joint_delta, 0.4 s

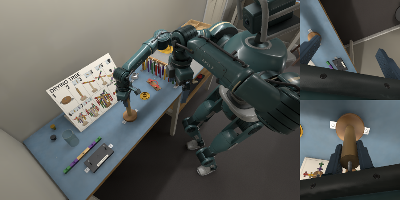R joints 94 15 -107 53 -78 80 -113, 604 -128 137, 0 0 -100, 51 86 0, 26. L joints 127 26 -96 93 124 -98 68, 409 79 397, 0 0 -100, 0 100 0, 110. Torso joints 407. Base. Camera 614 477 851, -15 -63 -76, -96 27 -3

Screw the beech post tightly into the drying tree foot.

R507498484503511491999474 L500501500500500500500500 B500500500
